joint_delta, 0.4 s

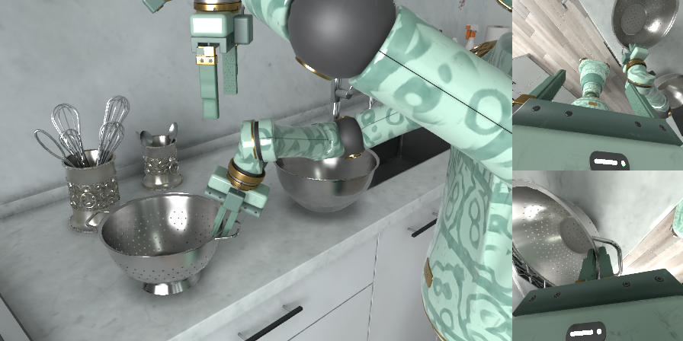R joints 56 22 -58 98 77 -119 6, 524 -102 120, 38 0 -92, -92 -3 -38, 8. L joints 124 11 -95 68 164 -128 105, 474 45 433, 0 0 -100, 0 -100 0, 110. Torso joints 443. Camera 304 729 633, 16 -90 -41, -99 -17 -1

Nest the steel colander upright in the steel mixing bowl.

R541586525623640413557492 L500501500503500501501500
